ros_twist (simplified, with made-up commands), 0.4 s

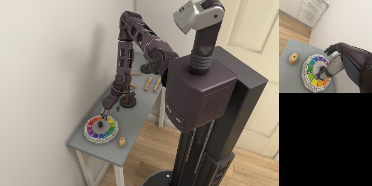R 248 -331 162, 0 -1 -100, 97 24 0, 70, tips 12 -2 104, 20 81 105, 5 80 105, -8 34 55, -18 32 50. Base. Camera 479 413 1042, -34 -64 -69, -89 46 0

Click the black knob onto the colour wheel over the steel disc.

finished: true
